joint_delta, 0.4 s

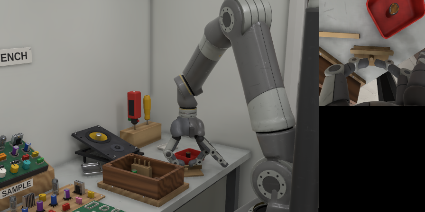R joints -4 14 -29 118 -7 59 83, 477 -162 828, 0 0 -100, -61 -79 0, 13, tips 0 -20 158, 30 125 157, 0 17 160, -30 124 158. Torso joints 573. Base. Camera -342 869 1341, 66 -72 -23, -74 -68 1

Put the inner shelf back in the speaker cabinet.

R502508502505511485499504t500498500i500500500m500502500r500501499 B500500500
